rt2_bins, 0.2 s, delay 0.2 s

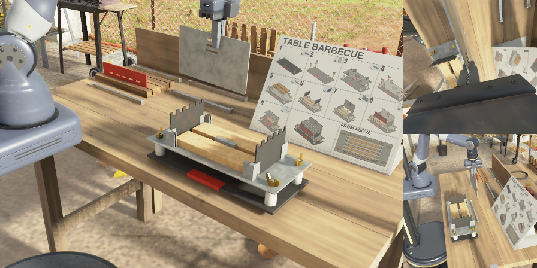R 462 -306 284, 0 5 -100, 100 0 0, 3. Base. Camera -437 -985 582, 69 56 -45, 64 -77 2

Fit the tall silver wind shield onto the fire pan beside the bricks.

0 114 92 131 130 129 128 255 128 128 128
